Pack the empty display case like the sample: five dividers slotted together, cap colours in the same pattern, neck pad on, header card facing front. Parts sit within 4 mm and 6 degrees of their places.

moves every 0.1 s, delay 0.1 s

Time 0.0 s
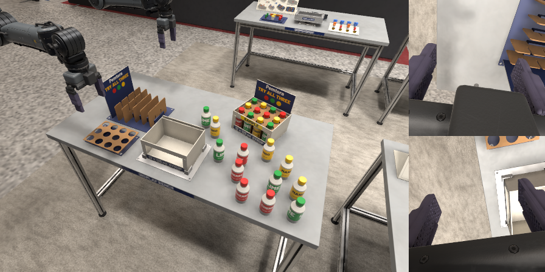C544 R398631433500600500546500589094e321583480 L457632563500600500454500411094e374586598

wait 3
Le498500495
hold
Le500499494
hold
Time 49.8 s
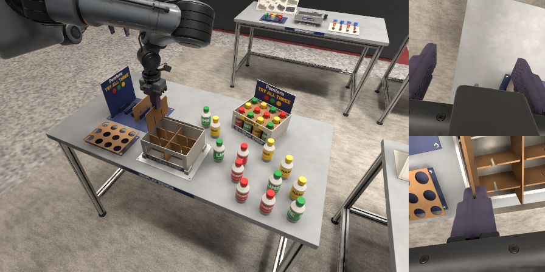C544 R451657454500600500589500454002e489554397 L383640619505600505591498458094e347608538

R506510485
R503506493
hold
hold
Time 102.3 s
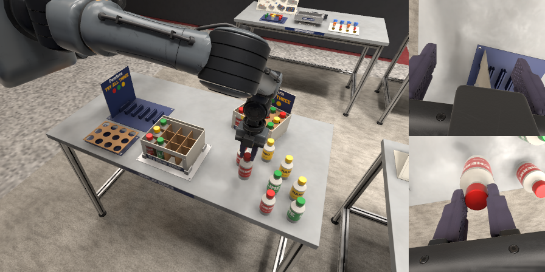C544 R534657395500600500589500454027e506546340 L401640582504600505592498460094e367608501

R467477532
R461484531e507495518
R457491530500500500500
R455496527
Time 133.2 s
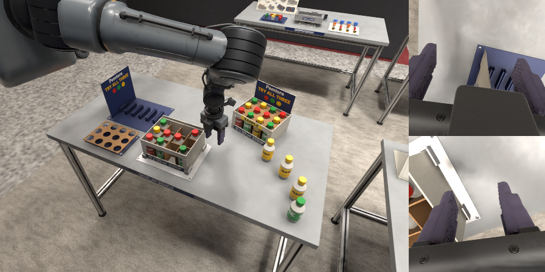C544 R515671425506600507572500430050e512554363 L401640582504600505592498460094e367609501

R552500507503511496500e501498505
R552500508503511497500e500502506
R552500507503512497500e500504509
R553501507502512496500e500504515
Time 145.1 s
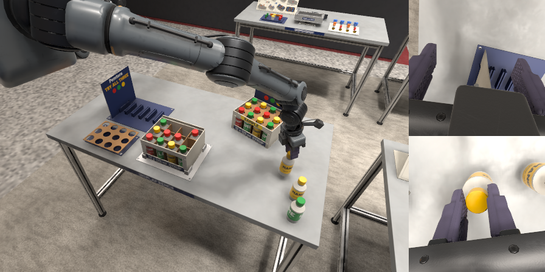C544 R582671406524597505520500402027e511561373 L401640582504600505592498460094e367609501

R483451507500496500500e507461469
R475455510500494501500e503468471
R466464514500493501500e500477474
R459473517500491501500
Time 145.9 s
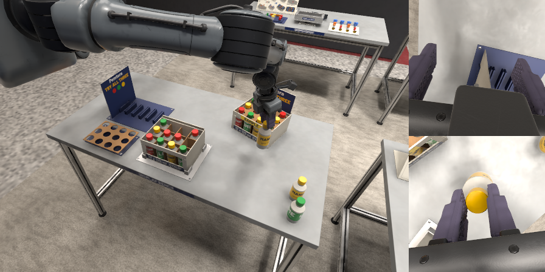C544 R551646421522597510543500410027e511545353 L401640582504600505592498460094e367609501

R450500520500489501500
R449500520500489500500e502497507
R449500520500489500500e502498512
R450499521500489501500
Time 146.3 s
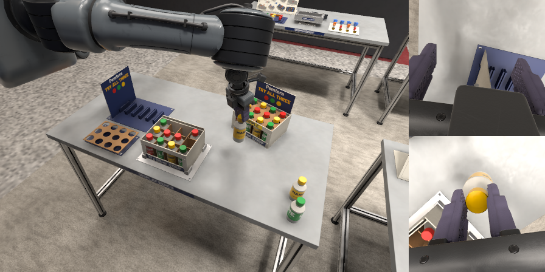C544 R529646431521597514557500418027e511544355 L401640582504600505592498460094e367609501

R450500520500489501500
R450500520500489500500
R450500520500489500500
R450500520500489500500e501502532
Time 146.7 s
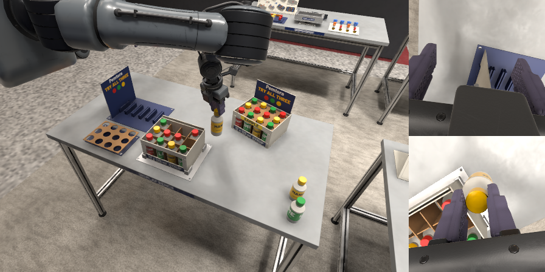C544 R507647440518597517570500429027e513546365 L401640582504600505592498460094e367608501

R450500521500489501500e501501535
R450500521500489501500e498503539
R449501520500489500500e497505541
R450502519500489500500e493507543
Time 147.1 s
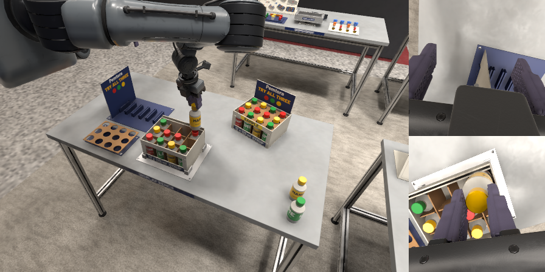C544 R485647450514597520581500442027e513547382 L401640582504600505592498460094e367609501

R454504518500490501500e491507541
R461507515500491500500
R473509511500494500500
R484509507500497500500
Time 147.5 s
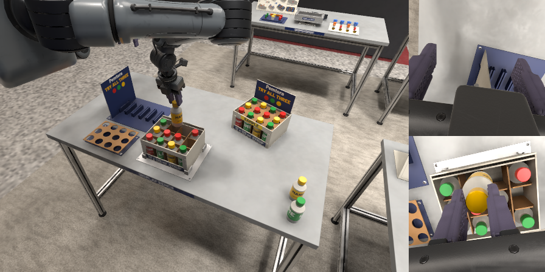C544 R468650458512597521588500453027e510551398 L401640582504600505592498460094e367609501

R493506503
hold
hold
hold
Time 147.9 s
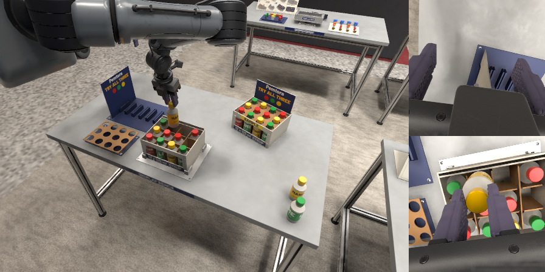C544 R466652459511597521589500454027e509553400 L401640582504600505592498460094e367609501

hold
R500501499
R500503499
R500506499
R500508500
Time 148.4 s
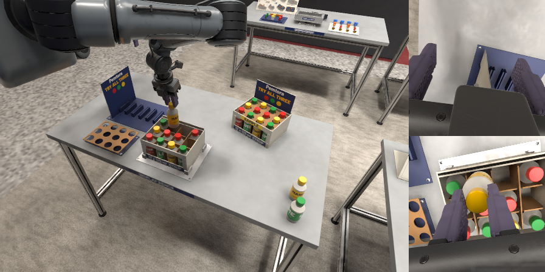C544 R466653458511597521589500454027e509554399 L401640582504600505592498460094e367609501

R500509500
R500512500
R500520500
R500529500
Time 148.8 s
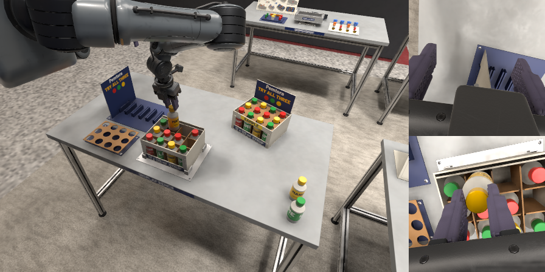C544 R467658458511597521589500454027e508558400 L401640582504600505592498460094e367609501

R500536500
R499538500e494519503
R499532500
R501524500
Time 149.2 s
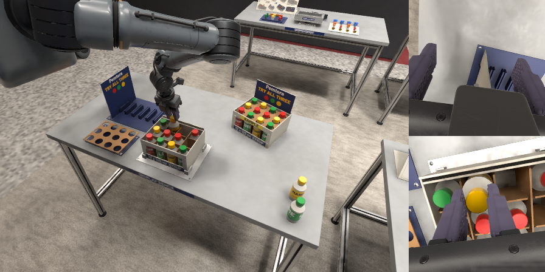C544 R466674458511597521589500454027e506566401 L401640582504600505592498460094e367608501

R500515499
R500507500
hold
hold
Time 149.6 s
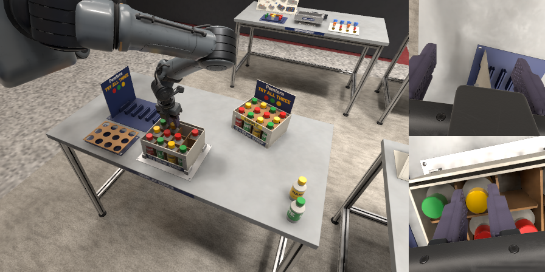C544 R466680458511597521589500454027e505569401 L401640582504600505592498460094e367608501

hold
hold
R500500500500500500523
hold
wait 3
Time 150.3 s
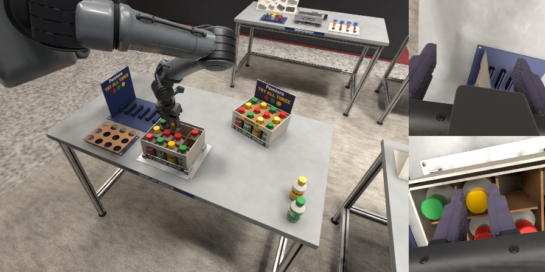C544 R466680458511597521589500454037e505569401 L401640582504600505592498460094e367608501

hold
R501498499
R503490497
R508482494500502500500
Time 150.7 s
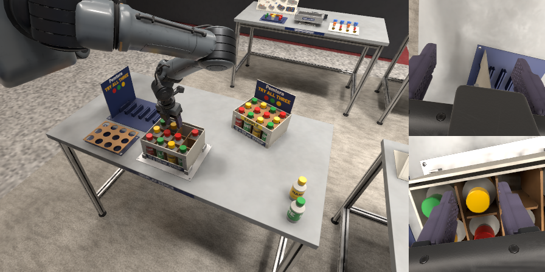C544 R467679458511597521589500454050e506567400 L401640582504600505592498460094e367608501

R519479484500506500500
R531479475500509500500
R538485468500511500500
R540491467500512500500e511484456
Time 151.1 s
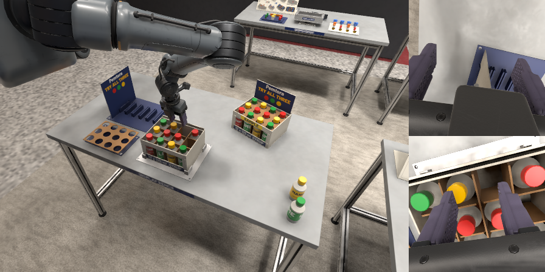C544 R477670450514597521583500445050e511561385 L401640582504600505592498460094e367608501

R540496466500512501500e507486455
R542498467500512500500e504489455
R542500465499512500500e501491456
R541500466500513500500e498491459
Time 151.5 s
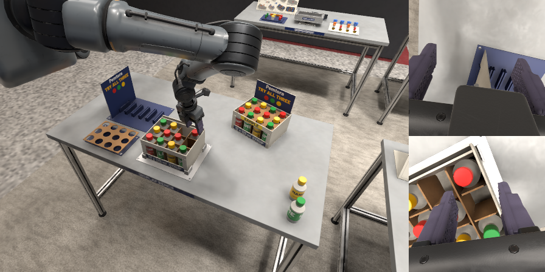C544 R494668434517597517572500430050e512555365 L401640582504600505592498460094e367609501

R541500467500513500500
R541500466500512500500
R541500466500512500500
R542500465500512500500
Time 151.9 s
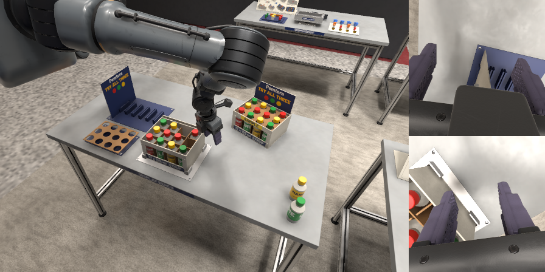C544 R512668418519597514557500418050e509552349 L401640582504600505592498460094e367609501

R541500466500512500500
R541500466500513499500
R541500466500513499500
R541500466500512500500
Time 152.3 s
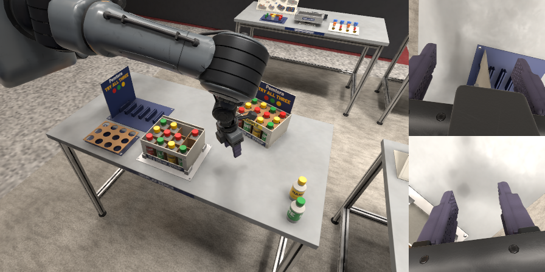C544 R529668402522597510540500408050e505550338 L401640582504600505592498460094e367609501

R541500466500512500500e496496490
R541500466500512500500e498496495
R541499467500512500500
R541500466499512500500
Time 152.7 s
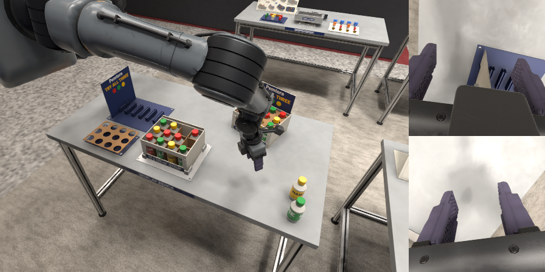C544 R547668386523597506523501403050e503549335 L401640582504600505592498460094e367608501

R541501465499513500500
R541502466500513499500
R540505467500512499500
R538508467500511500500
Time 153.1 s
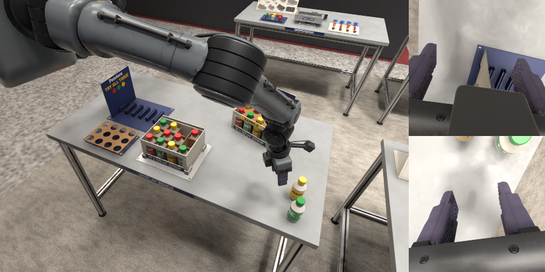C544 R564669370524597501503500400050e504550337 L401640582504600505592498460094e367609501

R534513472500510500500
R527517478500508499500
R516518487500505499500
R507516493499503500500
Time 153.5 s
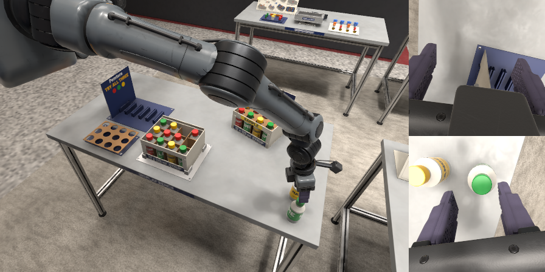C544 R577675358524597498490500401050e507557346 L401640582504600505592498460094e367609501

R502510498
R501503500500500499500
hold
hold
